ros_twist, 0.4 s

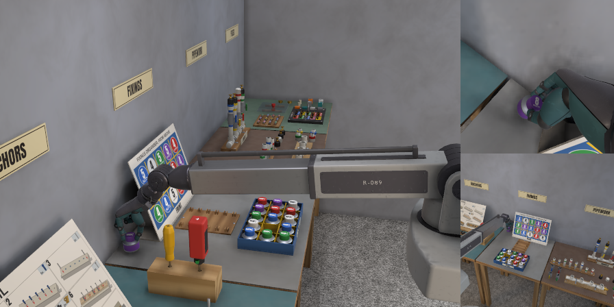R 947 45 857, 0 0 -100, 100 7 0, 25, tips 15 26 122, 24 65 123, 7 67 122, -8 29 70, -16 30 60. Base. Camera 260 1201 1639, 28 -89 -36, -96 -29 -1

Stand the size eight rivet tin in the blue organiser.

twist: {linear: {x: -0.027, y: -0.001, z: 0.143}, angular: {x: 0.00, y: 0.00, z: 0.00}}
gripper: {position: 0.010}
thumb: {thumb_x: 0.002, thumb_y: 0.007, thumb_z: -0.003}
index: {index_x: 0.000, index_y: 0.000, index_z: 0.000}
middle: {middle_x: 0.000, middle_y: 0.000, middle_z: 0.000}
ring: {ring_x: 0.000, ring_y: -0.001, ring_z: -0.011}
little: {little_x: -0.001, little_y: 0.003, little_z: -0.003}
cmd_vel: {linear: {x: 0.000, y: 0.000}, angular: {z: 0.000}}
